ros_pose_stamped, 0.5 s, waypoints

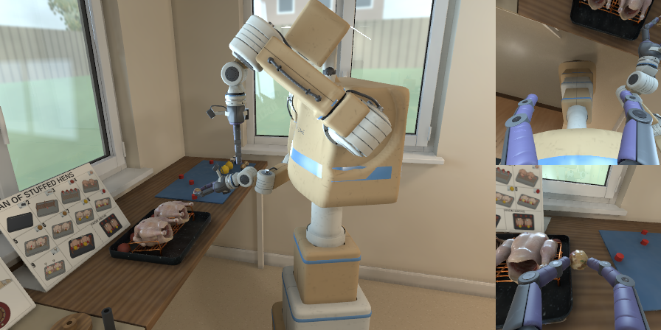R 440 -330 123, 83 -40 -38, -41 -91 6, 25, tips 0 -21 146, 0 21 146. L 283 -21 374, 0 0 -100, 0 -100 0, 126, tips 0 75 146, 0 -74 147. Base. Camera 303 954 659, -5 -95 -32, -100 6 -3
right_pose: {position: {x: 0.4402, y: -0.3303, z: 0.1227}, orientation: {x: 0.816, y: -0.158, z: 0.538, w: 0.139}}
right_gripper: {position: 0.0255}
right_thumb: {thumb_x: 0.0000, thumb_y: -0.0210, thumb_z: 0.1455}
right_index: {index_x: 0.0000, index_y: 0.0211, index_z: 0.1464}
left_pose: {position: {x: 0.2830, y: -0.0207, z: 0.3737}, orientation: {x: -1.000, y: 0.000, z: 0.001, w: 0.000}}
left_gripper: {position: 0.1261}
left_thumb: {thumb_x: 0.0000, thumb_y: 0.0746, thumb_z: 0.1460}
left_index: {index_x: 0.0000, index_y: -0.0740, index_z: 0.1466}
base: {forward: 0.0000, left: 0.0000, turn_left: 0.000}

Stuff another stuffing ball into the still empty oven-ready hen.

right_pose: {position: {x: 0.4230, y: -0.2121, z: 0.1108}, orientation: {x: 0.798, y: -0.125, z: 0.583, w: 0.083}}
right_gripper: {position: 0.0106}
right_thumb: {thumb_x: 0.0000, thumb_y: -0.0153, thumb_z: 0.1436}
right_index: {index_x: 0.0000, index_y: 0.0123, index_z: 0.1433}
left_pose: {position: {x: 0.2828, y: -0.0205, z: 0.3735}, orientation: {x: -1.000, y: 0.000, z: 0.001, w: 0.000}}
